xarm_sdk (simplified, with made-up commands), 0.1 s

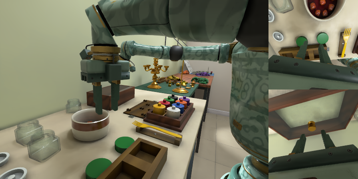R 738 -205 130, 47 -14 -87, 27 96 0, 48. L 602 245 136, 0 0 -100, -66 -75 0, 34. Base. Camera 473 568 265, 17 -96 -22, -98 -18 3
right.set_servo_cartesian([738.1, -205.3, 130.3, -179.8, 29.3, 164.2])
right.set_gripper_position(373)
left.set_servo_cartesian([602.1, 245.1, 136.1, -180.0, 0.0, -41.1])
left.set_gripper_position(265)
base.move(0.0, 0.0, 0.0)

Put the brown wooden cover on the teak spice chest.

right.set_servo_cartesian([741.7, -205.8, 128.5, -180.1, 29.9, 164.2])
left.set_servo_cartesian([601.9, 244.8, 136.1, -180.0, 0.0, -41.1])
base.move(0.1, -0.2, 0.0)
